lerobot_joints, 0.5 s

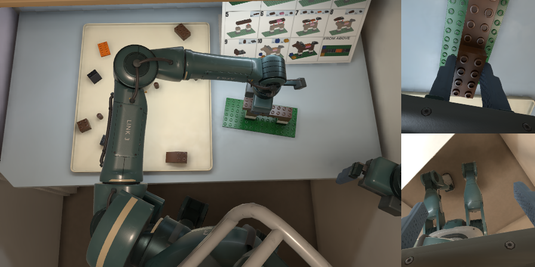R joints -19 140 57 112 -37 91 -123, 316 -169 376, 0 0 -100, 0 -100 0, 110. L joints 102 25 -110 90 -79 75 -11, 491 95 107, 1 -1 -100, -96 -30 -1, 31. Torso joints 315. Base. Camera 112 84 1028, 24 12 -96, 45 -89 0
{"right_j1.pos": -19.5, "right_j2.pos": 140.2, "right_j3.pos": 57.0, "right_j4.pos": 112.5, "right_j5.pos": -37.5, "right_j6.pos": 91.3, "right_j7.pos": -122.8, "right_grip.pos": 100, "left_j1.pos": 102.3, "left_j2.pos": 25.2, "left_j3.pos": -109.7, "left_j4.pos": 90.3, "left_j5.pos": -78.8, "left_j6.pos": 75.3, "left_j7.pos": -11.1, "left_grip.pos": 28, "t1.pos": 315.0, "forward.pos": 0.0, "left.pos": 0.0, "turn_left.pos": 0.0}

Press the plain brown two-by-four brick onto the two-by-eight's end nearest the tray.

{"right_j1.pos": -19.7, "right_j2.pos": 140.4, "right_j3.pos": 57.0, "right_j4.pos": 112.2, "right_j5.pos": -37.5, "right_j6.pos": 91.4, "right_j7.pos": -122.9, "right_grip.pos": 100, "left_j1.pos": 100.5, "left_j2.pos": 25.1, "left_j3.pos": -110.8, "left_j4.pos": 90.2, "left_j5.pos": -80.4, "left_j6.pos": 73.9, "left_j7.pos": -10.9, "left_grip.pos": 18, "t1.pos": 314.7, "forward.pos": 0.0, "left.pos": 0.0, "turn_left.pos": 0.0}
